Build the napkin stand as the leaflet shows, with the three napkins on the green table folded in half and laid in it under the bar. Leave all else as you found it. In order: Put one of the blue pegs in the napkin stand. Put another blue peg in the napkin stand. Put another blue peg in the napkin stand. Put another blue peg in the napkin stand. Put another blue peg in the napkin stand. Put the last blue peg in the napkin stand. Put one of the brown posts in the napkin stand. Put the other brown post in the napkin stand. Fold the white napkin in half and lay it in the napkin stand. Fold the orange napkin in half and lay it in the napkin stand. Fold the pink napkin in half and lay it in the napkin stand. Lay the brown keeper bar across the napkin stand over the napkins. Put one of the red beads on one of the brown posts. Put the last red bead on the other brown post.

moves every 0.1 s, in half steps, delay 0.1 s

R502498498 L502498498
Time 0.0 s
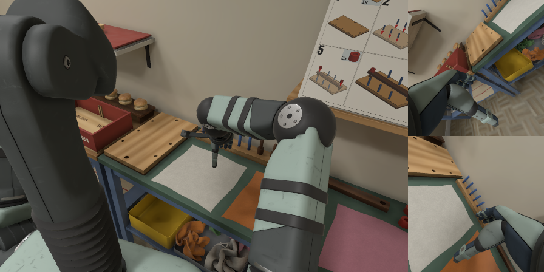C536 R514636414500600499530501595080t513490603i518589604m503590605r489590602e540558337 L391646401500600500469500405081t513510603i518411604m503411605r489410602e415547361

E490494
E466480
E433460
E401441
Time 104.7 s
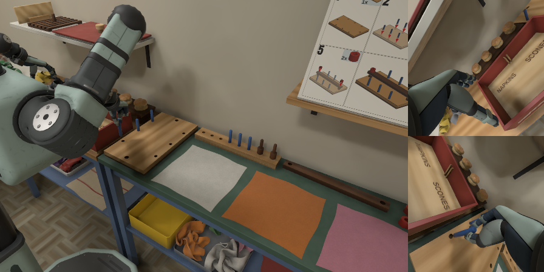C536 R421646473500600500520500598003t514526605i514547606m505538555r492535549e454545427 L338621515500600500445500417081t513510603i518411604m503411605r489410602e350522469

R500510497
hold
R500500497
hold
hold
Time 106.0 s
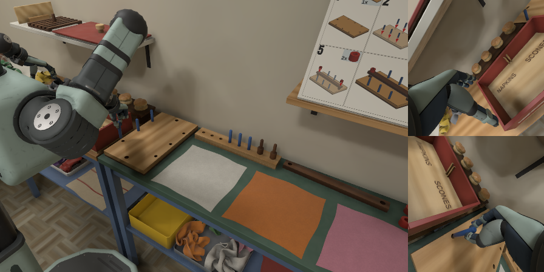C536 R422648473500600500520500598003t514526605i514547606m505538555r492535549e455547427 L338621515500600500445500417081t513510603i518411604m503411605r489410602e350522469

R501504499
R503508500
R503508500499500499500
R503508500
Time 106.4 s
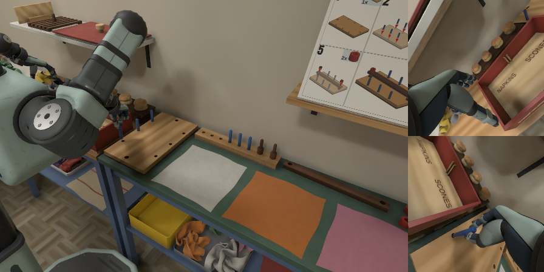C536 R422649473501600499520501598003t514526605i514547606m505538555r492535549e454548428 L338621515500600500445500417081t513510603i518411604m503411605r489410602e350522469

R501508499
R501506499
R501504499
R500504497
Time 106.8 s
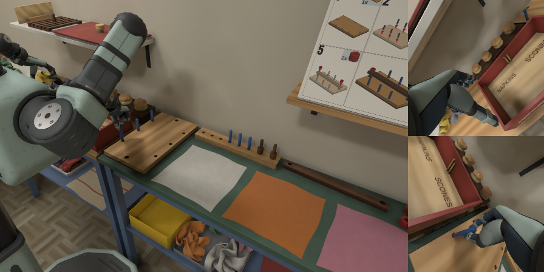C536 R422651473501600499520501598003t514526605i514547606m505538555r492535549e454549429 L338621515500600500445500417081t513510603i518411604m503411605r489410602e350522469

R500504497
R500504497
hold
R500504497
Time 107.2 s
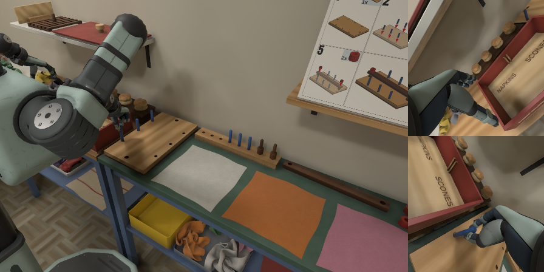C536 R422652473501600499520501598003t514526605i514547606m505538555r492535549e454550429 L338621515500600500445500417081t513510603i518411604m503411605r489410602e350522469

R500506497
R501508496
R500498497t500508498i501490497r500501500
R501494499t500509497i501490496m500500499r500501499
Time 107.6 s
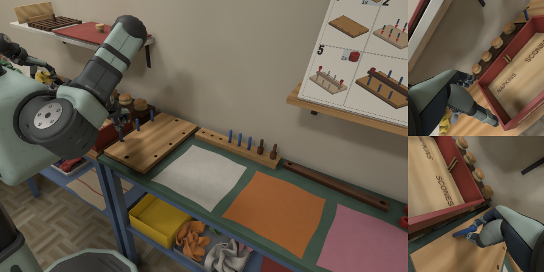C536 R422653473501600499520501598002t514527604i514546606m505538555r492535549e454550430 L338621515500600500445500417081t513510603i518411604m503411605r489410602e350522469

hold
Rm500500498
Rt501510497r500500499
R500498497
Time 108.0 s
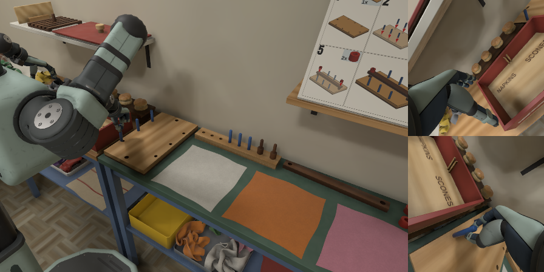C536 R422652473501600499520501598001t513527604i514546605m505538553r492536547e454550430 L338621515500600500445500417081t513510603i518411604m503411605r489410602e350522469

Rt500507498i501493498
R500496497m500500501r500500501
R500494497
R501496499501500499500
R503498497503500497500
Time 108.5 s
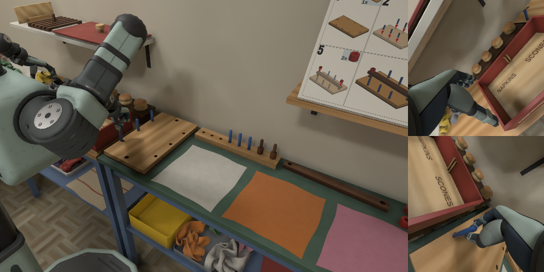C536 R422652473501600499520501598002t513527604i514546606m505538554r492536548e454550429 L338621515500600500445500417081t513510603i518411604m503411605r489410602e350522469

R503498497504500499500
R501500499
hold
hold
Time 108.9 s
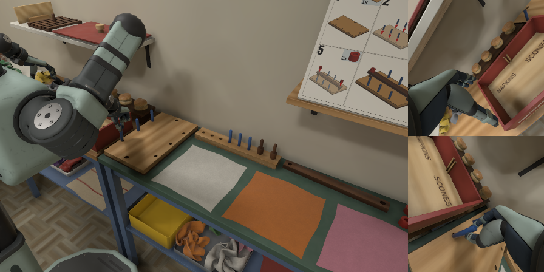C536 R423652474502600501520499598002t513527604i514546606m505538554r492536548e453550430 L338621515500600500445500417081t513510603i518411604m503411605r489410602e350522469

R500502497
R500504497
hold
R500502497
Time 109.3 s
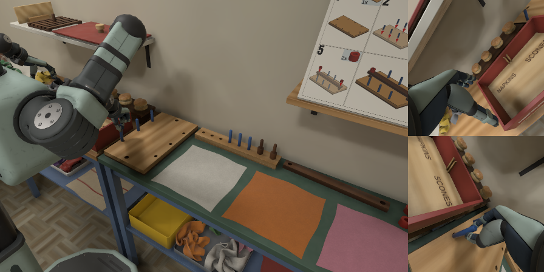C536 R423653474502600501520499598002t513527604i514546606m505538554r492536548e453550430 L338621515500600500445500417081t513510603i518411604m503411605r489410602e350522469

R500504497
R501504499
R501506496m500500501
R501510496t501509498i502490497
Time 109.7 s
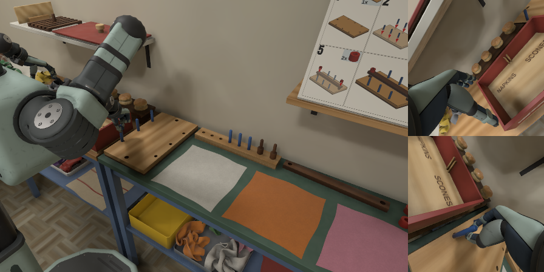C536 R423653474502600501520499598001t513528604i514546606m505538554r492536548e453551430 L338621515500600500445500417081t513510603i518411604m503411605r489410602e350522469

R500510497i502492497m500500499
R500508497t500507498i501492497r500500499
R500506497t499498501i499501500m500499508r500498507
Rt500501501i499502501
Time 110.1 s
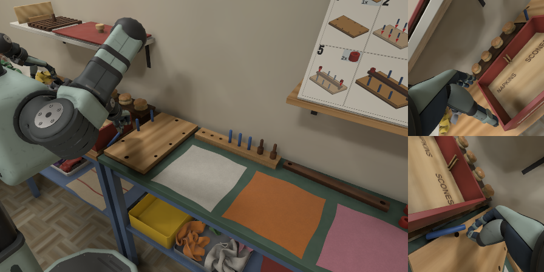C536 R423656474502600501520499598000t513532603i514540604m505538554r492536548e453553431 L338621515500600500445500417081t513510603i518411604m503411605r489410602e350522469

Rt500502501
Rt500504500
Rt500505500r500500501
Rt500502499i500497499
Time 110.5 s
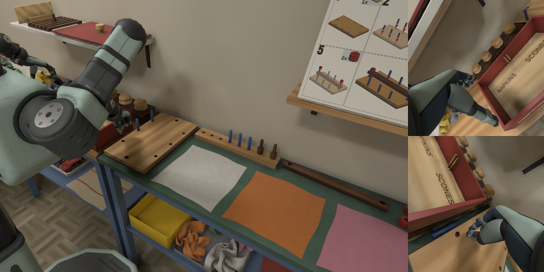C536 R423656474502600501520499598000t512533604i514543606m505537562r492534555e453553431 L338621515500600500445500417081t513510603i518411604m503411605r489410602e350522469

Rt501507498i502491497m500500499r500500499
Rt501504498i501494498m500500497r500500497
hold
Rm500500497r500500498
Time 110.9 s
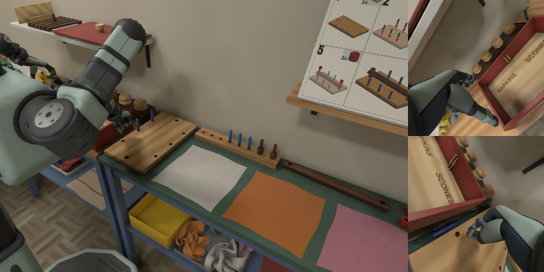C536 R423656474502600501520499598000t512532604i514541605m505537560r492534553e453553431 L338621515500600500445500417081t513510603i518411604m503411605r489410602e350522469

Rt501506499m500500498r500501498
hold
Rt501505499i501497499m500500499
Rt500504499i500499500m500500501r500500501
hold
Rt500505498i500498499m500500502r500499502
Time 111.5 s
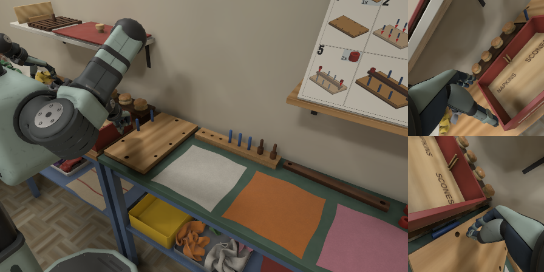C536 R423656474502600501520499598000t512533605i514542605m505537559r492535552e453553431 L338621515500600500445500417081t513510603i518411604m503411605r489410602e350522469

Rt501503499i501499500m500500501
R500500497500502500500t500487502i499515503m500500501
R497500497500504500500t500465501i498536501m500500502r500500502
R496500499500504500500t500457498i498543497m500500503r500500502
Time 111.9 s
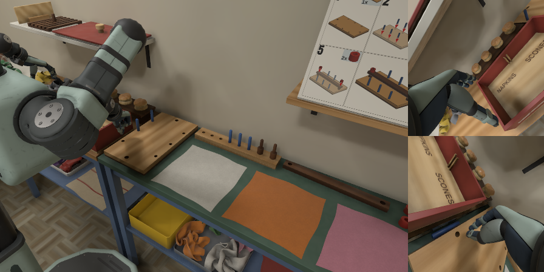C536 R422656474502600501521499598013t512521607i513557608m505537560r492534553e452553431 L338621515500600500445500417081t513510603i518411604m503411605r489410602e350522469

R496500499501506501500i500532495r500500502
R497500497501508501500
R497500497500508500500
R496500499500508500500
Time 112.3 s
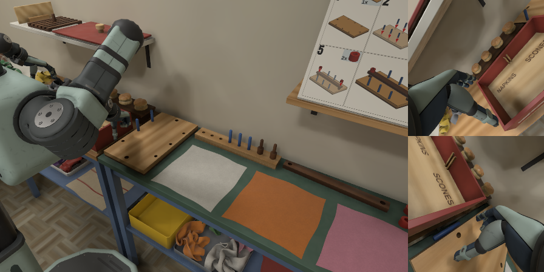C536 R422656474502600501527499596058t512490603i513585605m505537562r492534555e450554432 L338621515500600500445500417081t513510603i518411604m503411605r489410602e350522469

R496500499500508500500
R496500496500506500500
R497500497500506500500
R497500497499508501500e499512504
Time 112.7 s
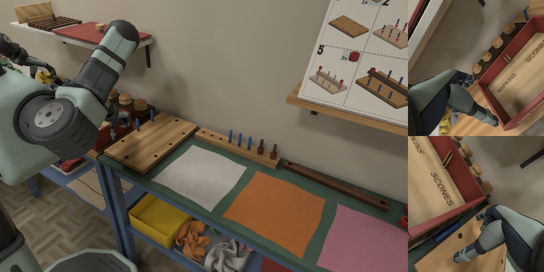C536 R421657474502600501532499595059t512489603i513586605m505537563r492534555e447554433 L338621515500600500445500417081t513510603i518411604m503411605r489410602e350522469

R496500499499508501500e503518506
R496500499501508501500e503518506
R497500497501508501500e501512504
R496500496500508500500e496510504
